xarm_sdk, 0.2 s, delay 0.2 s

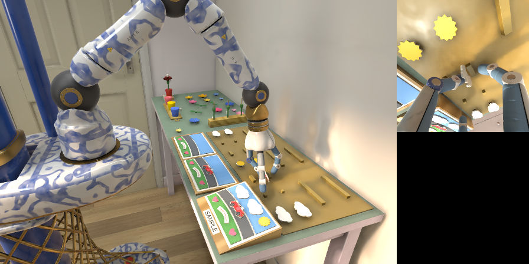R 548 -123 17, 9 -16 -98, 51 -84 19, 81, tips 0 -2 144, 34 19 147, -90 52 132. Base. Camera 191 -660 470, 25 86 -44, 96 -29 -3
arm.set_servo_cartesian([548.0, -122.8, 17.2, 169.3, 0.6, 31.0])
arm.set_gripper_position(487)
arm.move_thumb(0.0, -2.3, 143.5)
arm.move_index(34.0, 19.5, 146.8)
arm.move_middle(-90.5, 52.4, 132.2)
base.move(0.0, 0.0, 0.0)

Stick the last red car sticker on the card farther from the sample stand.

arm.set_servo_cartesian([548.2, -123.6, 23.8, 169.4, -0.1, 31.0])
arm.set_gripper_position(486)
arm.move_thumb(0.0, -2.1, 143.4)
arm.move_index(33.6, 18.8, 147.0)
arm.move_middle(-91.3, 53.0, 131.4)
base.move(-0.1, -0.1, 0.0)
